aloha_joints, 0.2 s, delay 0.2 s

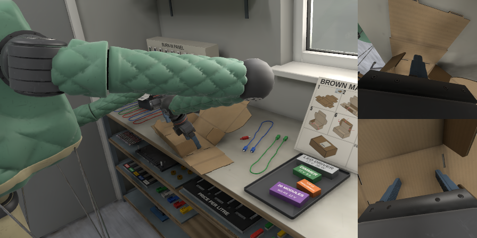R joints 75 28 -112 111 -135 74 -70, 657 -27 17, 34 -8 -94, -23 -97 0, 90. L joints 20 31 -25 105 58 -97 112, 694 200 47, -3 -38 -92, 98 -21 5, 0. Torso joints 779. Base. Camera -111 -1029 699, 53 75 -41, 77 -62 -13
[0.355, 0.535, -0.440, 1.827, 1.006, -1.699, 1.959, 0.00, 1.317, 0.497, -1.956, 1.938, -2.354, 1.299, -1.228, 0.81, 0.779, 0.000, 0.000, 0.000]

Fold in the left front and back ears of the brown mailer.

[0.271, 0.611, -0.420, 1.948, 1.030, -1.745, 2.002, 0.00, 1.305, 0.495, -1.962, 1.921, -2.356, 1.286, -1.232, 0.82, 0.778, 0.000, 0.000, 0.000]
